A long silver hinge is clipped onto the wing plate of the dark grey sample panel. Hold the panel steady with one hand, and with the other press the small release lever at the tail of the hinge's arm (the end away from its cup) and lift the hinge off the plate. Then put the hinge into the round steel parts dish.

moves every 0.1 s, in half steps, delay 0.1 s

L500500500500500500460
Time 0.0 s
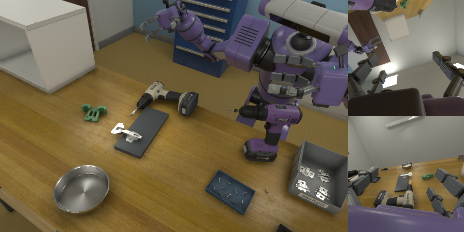C541 R492595490467507406416543533128e571650562 L571577380410518540458491410128e689621342

R495506491500502504500 L492502507496498500460
R487514476501504512500 L481504518491496500460
R476524458503506521500 L461508532482492501500
R465534437506508529500 L442514548471488502460
R461540422508510530500 L431520558459488503460
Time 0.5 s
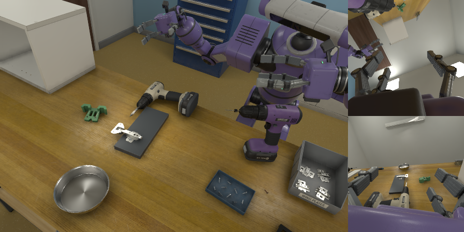C541 R487600481462504407412528537128e568656557 L563579387408522532464479409089e682614339

R462540412508514530500 L427526561448490502460
R464536406509514528500e473532463 L431530558442494502460
R470532404511514523500e466522469 L434534553438498500460
R473528401512516517500e458508476 L437538546434502500464
R477524399514516513500e446504473 L443540542432504499500
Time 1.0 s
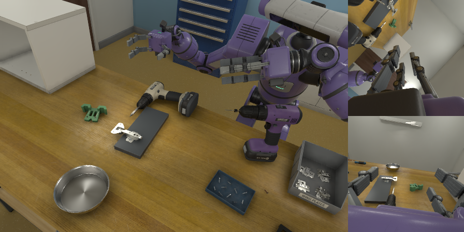C541 R477610455450502413413503550128e559663548 L544588401406533512468433433003e655601338

R482520397516514508500e430504461 L448542535431506497500
R484518396517514501500 L449544529432510495500
R487518395520514496500 L451544524432512495500
R490516394522512490500 L456544519433514493500
R492516399527512484500 L457546516432516490500
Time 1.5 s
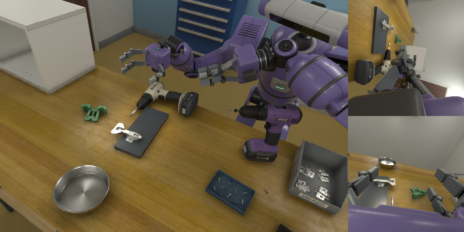C541 R474615427440516421420493559128e536663531 L530599409408540497461409490000e635590343

R496516403534510478500 L457546513433516489500
R498518415536508475500 L457546511433518487500
R501518428536504475500 L459546507434518485500e454450534
R501520441536500475500 L460544506435520483500e456444537
R502522453538498476500 L461544504437522479500e457450540
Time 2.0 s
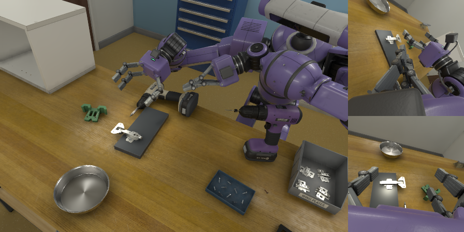C541 R473620404443551436422490561128e507638512 L518612412412546485454428552000e621578352

R502526463539496474500 L457544502438522478500e456454543
R501526470537494473500 L456546499440522477500
R499526473536492475500 L454544499442522473500
R499530479537490477500 L453542498443524471500
R498532486537488477500 L452540495446524468500
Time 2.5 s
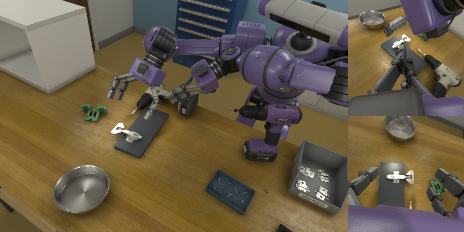C541 R473627396461582458416488553128e497614498 L506624411420554475459481589000e608567366

R498534490536488475500 L450542494449524467500
R498534495535488477500 L450540494452526465500
R497534497533486480500e493490435 L451538492457524465500
R499528497529488485500e496480452 L457528493465520471500e463516542
R500520500521492488500e496476470 L469520496478516476500e472526522
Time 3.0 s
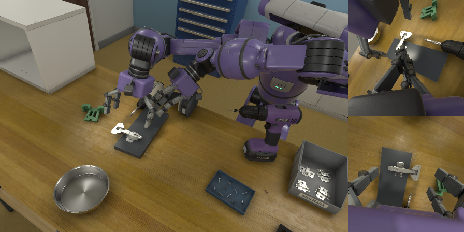C541 R472636394483597485409490539128e494608481 L492635409432565466482531593000e596564382

R500512500512494492500e498484486 L484512497489510486500e483516512
L494502499495504496500e495502506
R499500502
hold
hold
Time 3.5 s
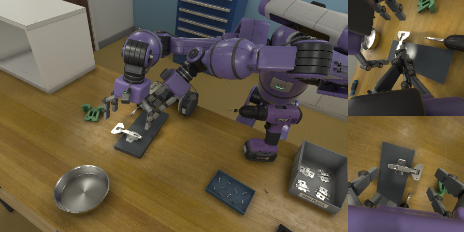C541 R472638395487599490407491536128e494606479 L490636409435567465489537592000e594565384

L500502500
hold
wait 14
L498502499
L494512495
R500502500 L485522491
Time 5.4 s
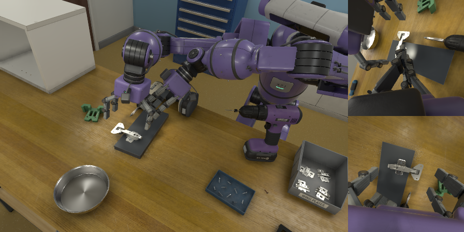C541 R472638395486599490407491537128e494606479 L490637409435567465488537592000e594566384

R497510497503500495500 L481526489500498500500
R492520494508502488500e500502476 L484528488
R491530491512502484500e500498462 L490526493
R493536492515500483500e501496461 L496522498499500502500
R494536495510500489500e500496476 L500522500
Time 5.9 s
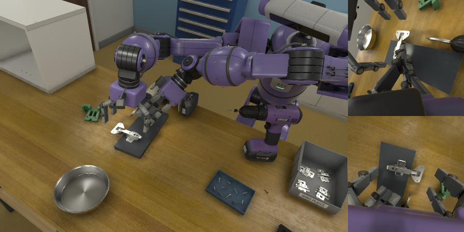C541 R470643393496600496407498537128e494606472 L486644406435567464488537592000e591572385

R497530497e500498496 L500522500
R498524499500500500500 L500518500
R500520500 L502514501
R500516500 L502516501
R498512499 L502520501
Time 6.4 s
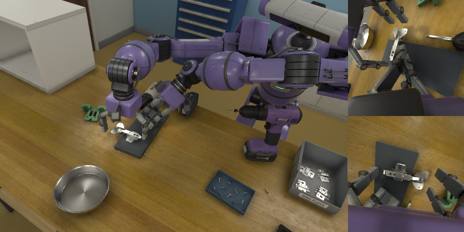C541 R470650393499600499407500537128e494607472 L486647406434566464487538592000e590574385

hold
hold
R498502499
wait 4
R496502498
hold
hold
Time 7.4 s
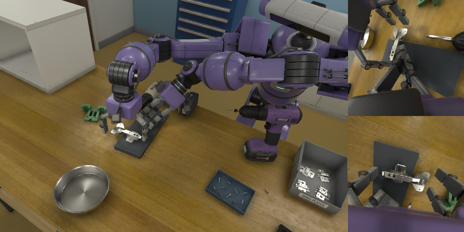C541 R470651393499600499407500537128e494607472 L486647406434566463487538592000e590574385

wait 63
R497506497500500500460 L500522500
R497510497500500500460 L500524500
R498510499501500498460 L500528500
L500530500
R496504498500500500460
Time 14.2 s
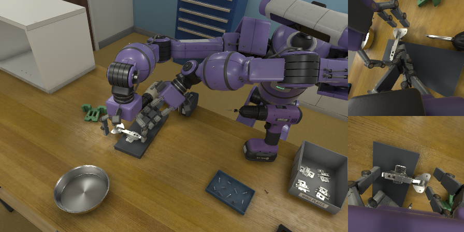C541 R470652393500600499407500537109e494608472 L486647406434565463487538591000e590574385

R496504498502500501460
R499500497503500508490
R499496497505500513490
R507490494508500521490
R515486492511500525500
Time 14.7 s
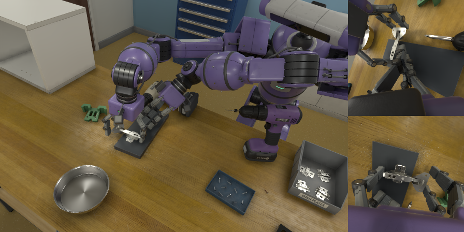C541 R470650392488599503408487537105e494607471 L486647406434565463487539591000e590574385

R518492491506500511490
R516502490502498496490e501494494
R511508490500498491490e500492496 L500530500
R508514488497498492460
R505518489497496492490
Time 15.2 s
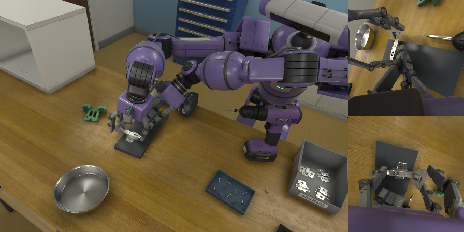C541 R473647392480598508410479538093e494604469 L486647407434565463487539591000e590574385

R503520488497496492490
R497524488496496494490
R490524489494496493490
R492522488496494494490
R492524488495494496490
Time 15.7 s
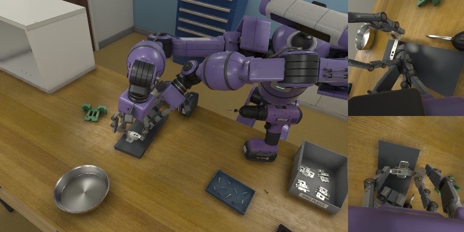C541 R474646393482598509410480538082e494604468 L486647407434565463487539591000e590574385

R491524487495494496490
R490524489495494497490
R490522489496494498490
R487516490498496499490
R485514493497496501490
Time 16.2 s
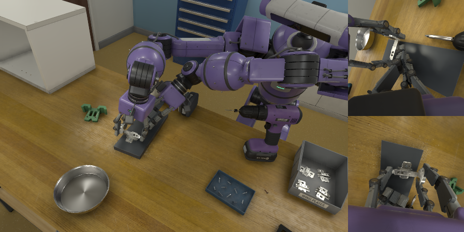C541 R475647392484598507409483538071e494605468 L486647406433565463487539591000e590574385

R484514492497496501490
R481514493499496502490
R481514493499496502490
R483514494498496504490
hold
hold
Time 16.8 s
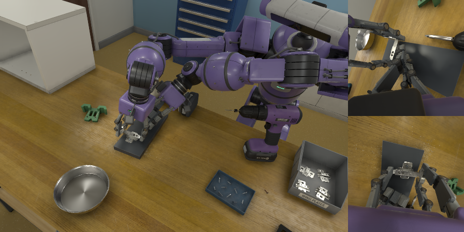C541 R475647392485599507409483538068e494605469 L486647406433565463487539591000e590574385

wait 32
R485514500499498502540
R485514504499502502500
R482516505
R479516508
R482510505
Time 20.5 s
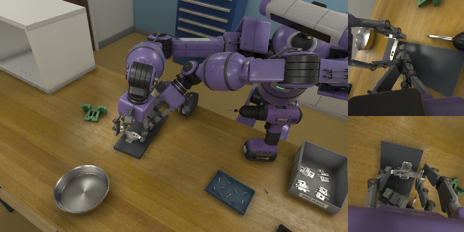C541 R473649392484599507410483539091e494605470 L486647406434565463487539591000e590574385

R488504503
hold
hold
hold
hold
R496504498
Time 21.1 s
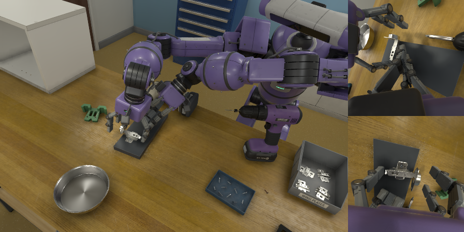C541 R472649393484598506410482539108e494604471 L486647406434565463487539591000e590574385

hold
hold
hold
R496504498
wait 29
R504500486500494500460
R511498476500488500460
R507500481500492500460
L502530501
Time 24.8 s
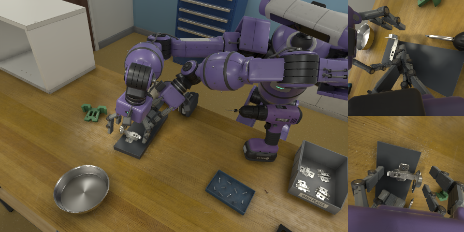C541 R473649390483598505408482534108e494605469 L486647406434565463487539591000e590574385

R496502500500500500460
R498502499500500500460
R498504499501500498490
R498504499501500498490
R498504499500500500490
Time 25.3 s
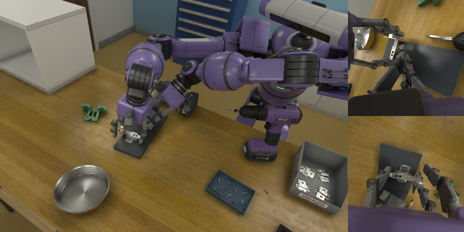C541 R473649390483598506408482534078e494605468 L486647406434565463487539591000e590574385

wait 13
R498502499
R498500499
R498498499
R498494499
R498488499
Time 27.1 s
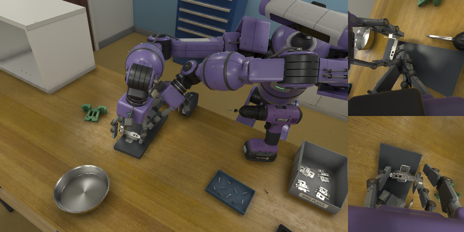C541 R473649390483598505408482534078e494605469 L486647406434565463487539591000e590574385

R498482499
R498476499e500484496
R498474499e500474500
R499486497
R497484497
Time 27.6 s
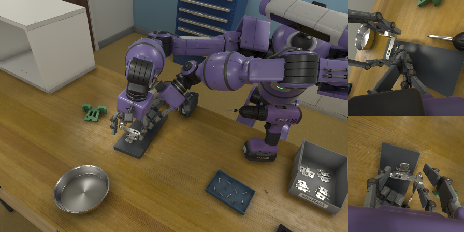C541 R473644390483598505408482534078e494601468 L486647406434565463487539591000e590574385

R496478498
R496476498
R496478498e501482498
R498488499e500484500
hold
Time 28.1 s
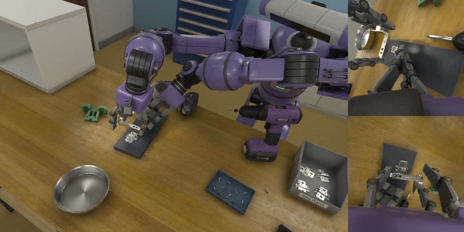C541 R473638390483598505408482534078e494598468 L486647406434565463487539591000e590574385

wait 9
R497502497
hold
R496502498
hold
hold
hold
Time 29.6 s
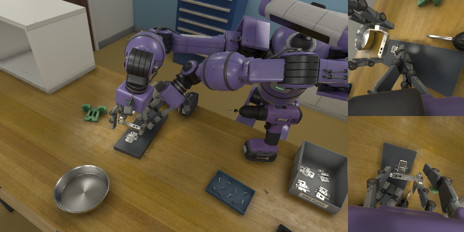C541 R473638390483598505408482534078e494598468 L486647406434565463487539591000e590574385

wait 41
R489496482497504503500 L502514501
R480488462492508507500 L504496502
R471482438487514514500 L511464501
R468478421481518518500 L524432500504500502500
R465480413478518519500 L552432502506498505500
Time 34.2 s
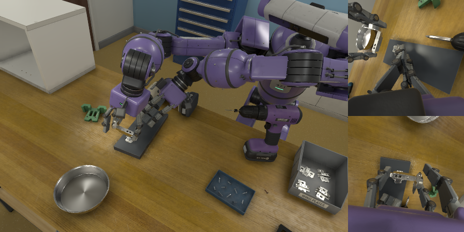C541 R467634378475597499413479545078e496598459 L488640406434566464487537592000e593569383

R462486412477518520500 L575452504510498507500
R459494408476520519500 L587470503510498507500
R459498408475518517500 L591478503510498507500
R460500411475518517500 L593482504510498507500
R462502412475518517500 L593484504510496507500
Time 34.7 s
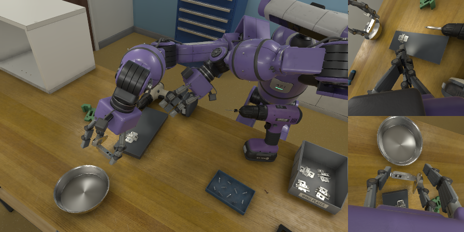C541 R457632354460590484426478564078e500600442 L511630408430564469483527595000e609559370

R461512413481512513500 L591484505511496505500
R461524422490506508500 L584486504511498505500
R471534449493502506500 L565490502507498503500e540486475
R482536476 L543494502504498502500e523488489
R489524495 L520498505e511494494
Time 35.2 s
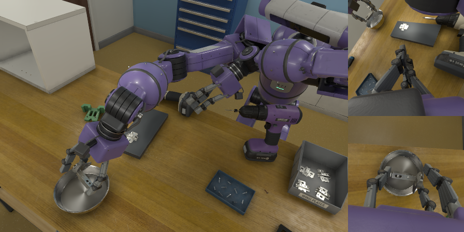C541 R448639337453585478432480570078e508602428 L531627408427563473480519596000e621555362

Le503500497
L501500498
hold
hold
R500500500
L500500500502500501500
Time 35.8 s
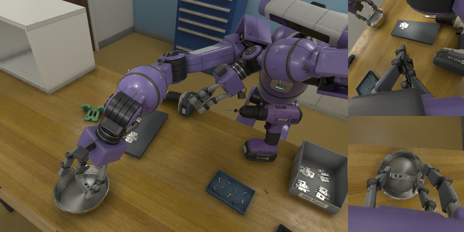C541 R448640337453585478432480570078e508603428 L532627409428563472480519596000e621555362

hold
hold
hold
hold
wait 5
R496516498
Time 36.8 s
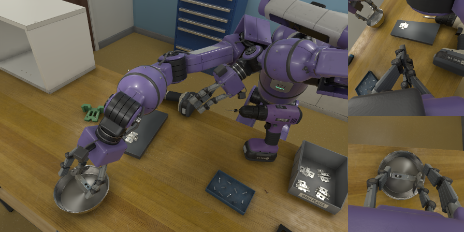C541 R448640337453585478432480570078e508603428 L532627409427563473480518596000e622556361

R493532497
R494536495
R494530495
R495522497 L500500500
R496516498
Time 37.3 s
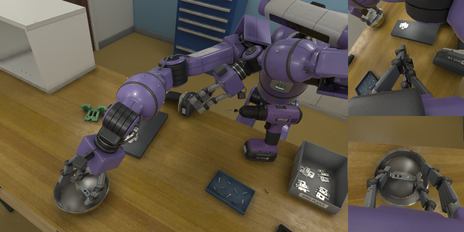C541 R446648336453585478432480570078e509606426 L532627409427563473480518596000e622556361

R498512499
R498508499
hold
hold
R500502500
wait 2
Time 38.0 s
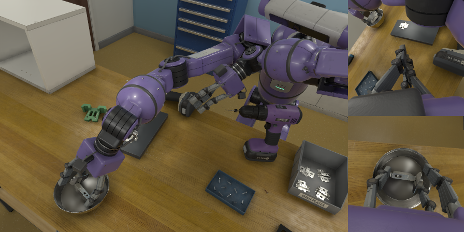C541 R446650336453585478432481570078e509607426 L532627409427563473480518596000e622556361

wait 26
R500502500502500501514 L500500500500500500540
L500500500500500500540
L500500500500500500540
L500500500500500500540
L500500500500500500540
L498500499500500500540
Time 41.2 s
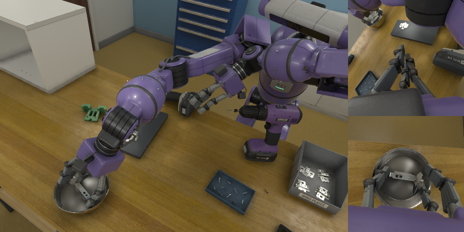C541 R446650336452585478432480570093e509607426 L532627409427563473480519596014e622556361

L500500500500500500540
L500502500500500500540
L500502500500500500540
L500500500500500500540
L500500500500500500540
